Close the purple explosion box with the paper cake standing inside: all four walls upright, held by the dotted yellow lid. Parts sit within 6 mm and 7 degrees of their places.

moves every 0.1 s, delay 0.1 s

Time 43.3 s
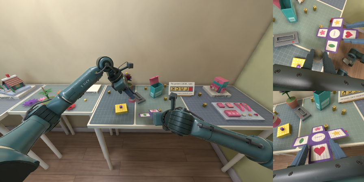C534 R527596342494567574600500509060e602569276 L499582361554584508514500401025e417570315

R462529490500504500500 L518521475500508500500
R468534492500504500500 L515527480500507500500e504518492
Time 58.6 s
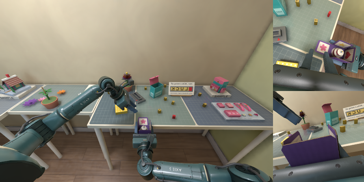C534 R510616347500501600600500500066e579590274 L499599357559580511518501402030e411580306

R500519496496500500500 L456507529502486495500
R500528499493500500500 L457506529501486495500
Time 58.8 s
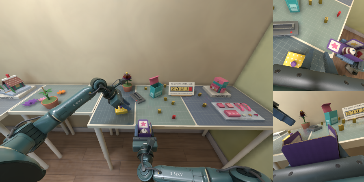C534 R510617344500502600600500500066e579591273 L490601363561577518527501404030e406580302

R500531501489500500500 L464506524501487495500
R499524501487500501500 L473505519501489496500
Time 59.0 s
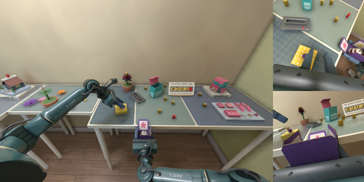C534 R510623344500506600600500500066e578593272 L481602369562575525536501407030e402579299

R500505501497500500500 L486503510501493498500
R500485499508500500500 L495501504501497499500
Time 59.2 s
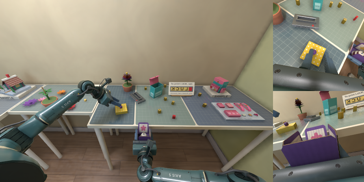C534 R510628344500515599600500500066e578593272 L475603373562573530544500410030e399579297

R500471499512500500500e503495505
R500466500509500500500e505491507
